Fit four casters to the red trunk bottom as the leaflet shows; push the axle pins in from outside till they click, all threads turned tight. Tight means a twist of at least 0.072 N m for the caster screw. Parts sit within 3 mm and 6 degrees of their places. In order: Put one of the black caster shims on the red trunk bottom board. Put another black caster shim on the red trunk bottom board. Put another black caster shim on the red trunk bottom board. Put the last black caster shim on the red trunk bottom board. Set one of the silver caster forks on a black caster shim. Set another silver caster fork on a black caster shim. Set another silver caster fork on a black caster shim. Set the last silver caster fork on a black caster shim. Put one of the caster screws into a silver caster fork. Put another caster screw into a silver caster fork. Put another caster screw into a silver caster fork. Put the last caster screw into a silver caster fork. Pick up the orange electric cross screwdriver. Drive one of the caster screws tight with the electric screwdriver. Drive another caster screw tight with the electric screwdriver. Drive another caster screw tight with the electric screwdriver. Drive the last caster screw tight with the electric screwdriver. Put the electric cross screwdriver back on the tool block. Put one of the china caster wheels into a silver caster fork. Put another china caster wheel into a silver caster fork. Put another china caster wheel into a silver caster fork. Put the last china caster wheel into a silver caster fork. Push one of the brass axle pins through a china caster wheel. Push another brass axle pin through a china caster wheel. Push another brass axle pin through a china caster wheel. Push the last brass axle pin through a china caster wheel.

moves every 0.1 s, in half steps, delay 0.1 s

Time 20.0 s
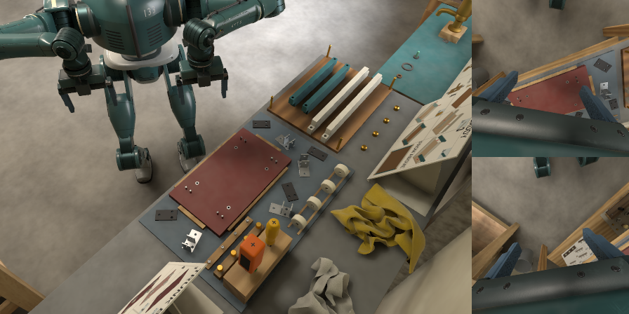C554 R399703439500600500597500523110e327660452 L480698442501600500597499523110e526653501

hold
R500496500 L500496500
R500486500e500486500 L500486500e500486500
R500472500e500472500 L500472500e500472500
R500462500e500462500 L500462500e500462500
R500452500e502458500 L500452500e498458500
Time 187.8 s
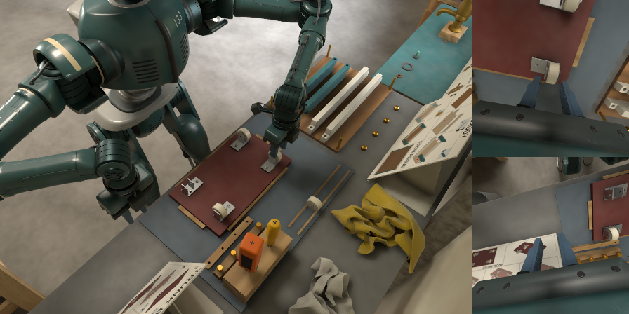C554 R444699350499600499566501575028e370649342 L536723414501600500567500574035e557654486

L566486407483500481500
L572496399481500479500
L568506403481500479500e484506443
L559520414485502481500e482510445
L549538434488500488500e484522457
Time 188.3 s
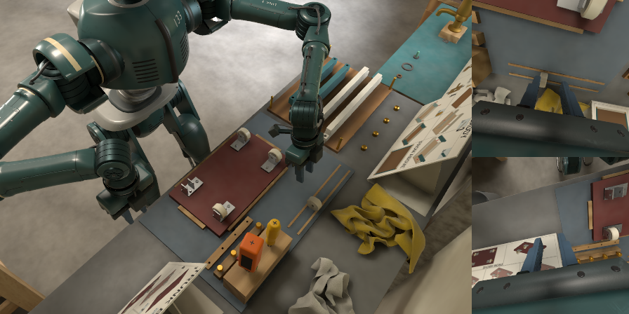C554 R444699350499600499566501575028e370649342 L553721390518597484567500574035e554653473

L534556455494500494500e483534463
L519550475e487528475
L506526490
L502508498
hold
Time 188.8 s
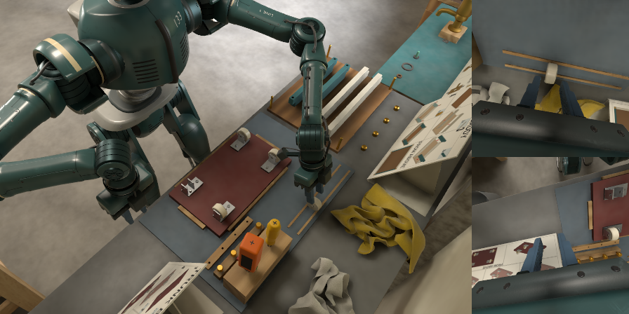C554 R444699350499600499566501575028e370649342 L559731381522596481567499574035e550659464

hold
L498508500498498500500
L500516500
L500524500
L500526500
L500518500
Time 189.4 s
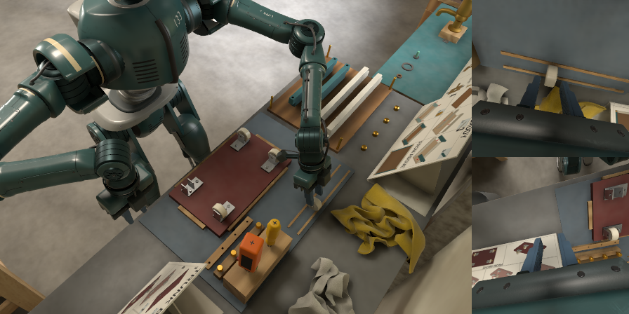C554 R444699350499600499566501575028e370649342 L559734381522596480567500575035e550661464

hold
hold
L500498500500500500480
hold
hold
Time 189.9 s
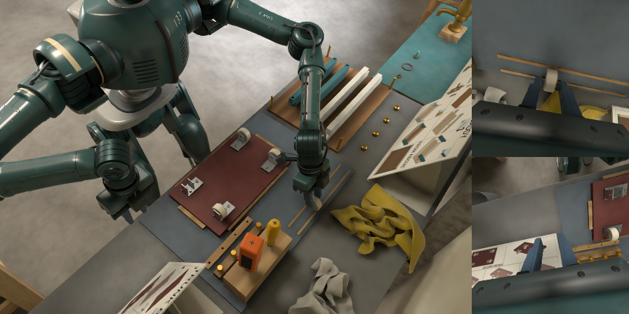C554 R444699350499600499566501575028e370649342 L559736381522596481567500575027e550662464

hold
hold
hold
L500484500
L496466500
L474442501
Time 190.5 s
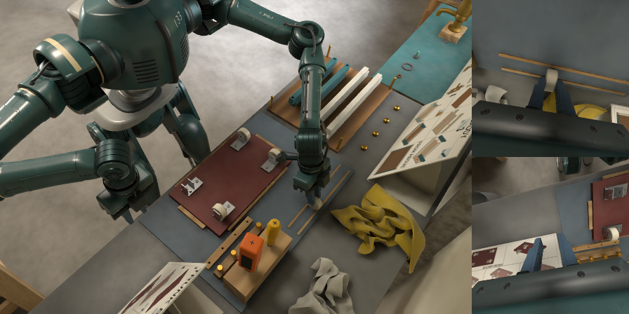C554 R444699350499600499566501575028e370649342 L559734381522595480567500575019e550661464

L450424504
L436420505e504452502
L426428505502500502500e500456492
L408450506506500506500e491472480
L392474508508500508500e485484469
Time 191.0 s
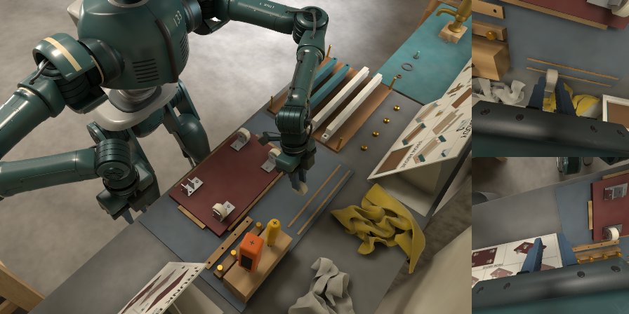C554 R444699350499600499566501575028e370649342 L543714382521596481566500575019e551651465

L384490507510500510500e480490461
L382498507510500510500
L380502509510500512500
L380502509510500512500
L380504509512500512500
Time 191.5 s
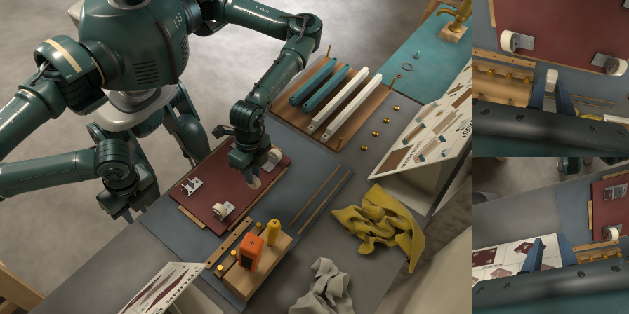C554 R444699350499600499566501575028e370650342 L511712384512599489566500575019e546649455

L380502507510500512500
L382502507510500510500
L386506510510500510500e452510450
L408522506508500510500e456516458
L434536503
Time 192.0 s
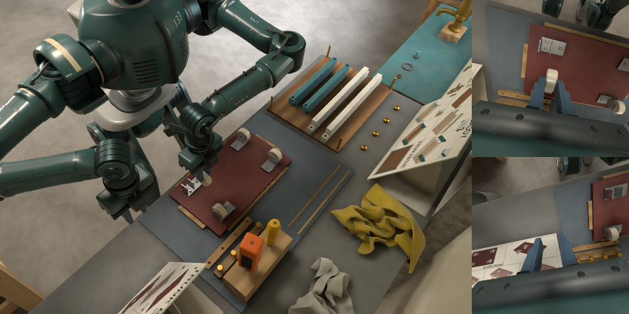C554 R444699350499600499566501575028e370650342 L479714387502600498566500575019e534652441

L466528503
L490508502500500502500
L500500500
hold
L498500502
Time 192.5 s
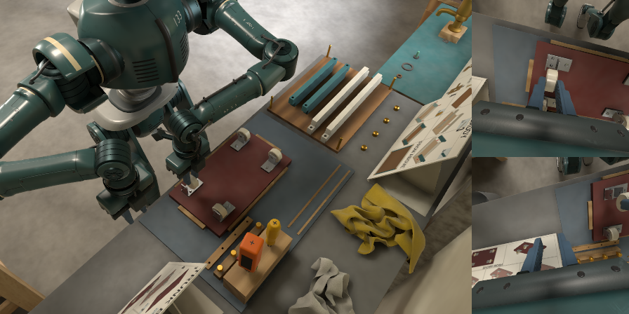C554 R444699350499600499566501575028e370649342 L472718387499600499566501575019e529656437

L488504512
L477508519
L481510515
L494512506
L500518500502502500500
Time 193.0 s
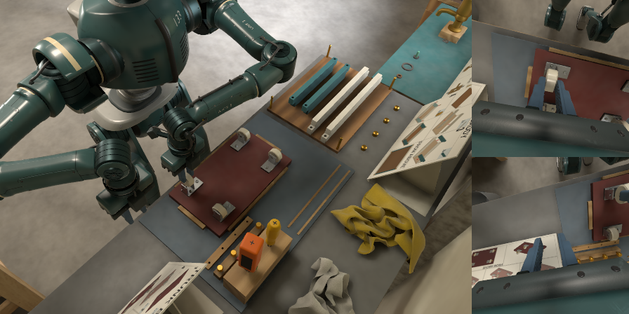C554 R444699350499600499566501575028e370649342 L469720390499600499566501575019e529657436

L500524500
L500526500500500500500
L500526500
L500520500
L500514500
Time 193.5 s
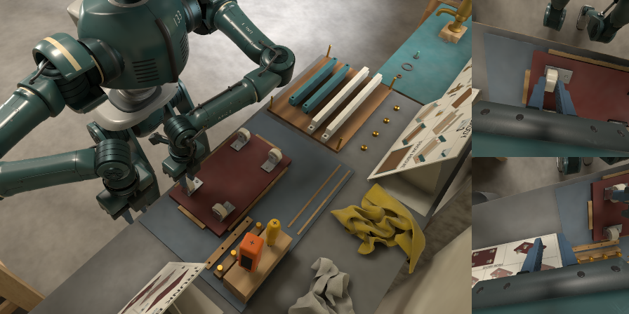C554 R444699350499600499566501575028e370649342 L469727390499600500567501575019e528660436

hold
hold
L500502500500500500510
L500502500500500500509
hold
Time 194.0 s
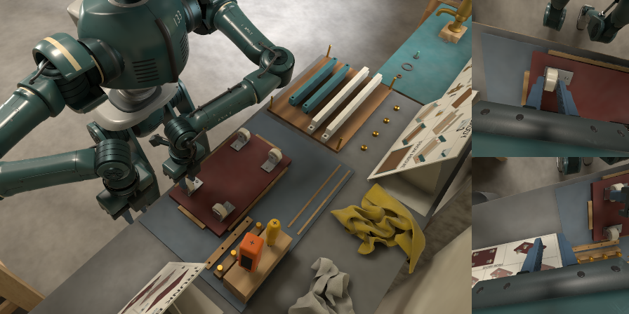C554 R444699350499600499566501575028e370649342 L469728390500600500567501575028e528661436

hold
L502494498
L510474490498500498500
L523458479496500494500
L548468454489500486500e506464500
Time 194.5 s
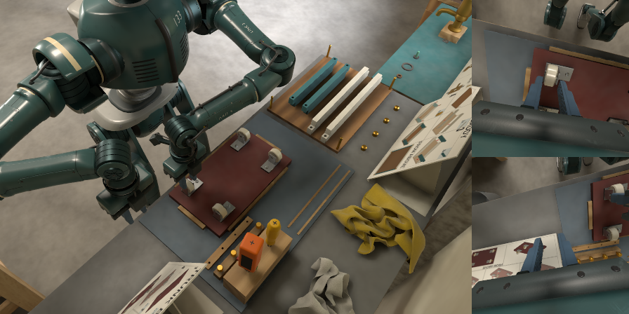C554 R444699350499600499566501575028e370649342 L470724388501600499567501575028e528660436

L573486431481500477500e502466498
Re498500500 L583494421477500473500e498474498
L585496419475500473500e492480494
L585498419475500473500
L585500419475500471500
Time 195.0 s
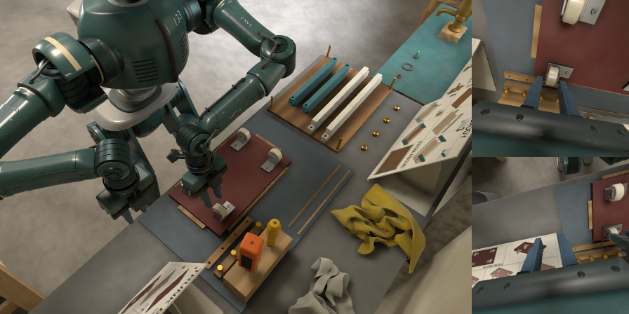C554 R444699350499600499566501575028e370649342 L491721369522595480566500575028e528652436

L581504421477500473500
L575510427479500475500e484508489
L556528446485500483500e482516487
L537542463492500492500
L517530483
